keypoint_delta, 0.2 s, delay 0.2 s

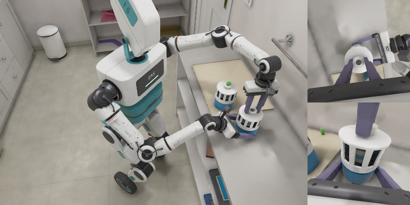R 413 940 704, 83 50 24, 27 0 -96, 107. L 412 810 705, 0 100 0, -100 0 -6, 42. Base. Camera 964, -4 72 69, 100 5 0

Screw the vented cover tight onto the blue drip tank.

R501501500501500492496499509 L500505500508500509493500491
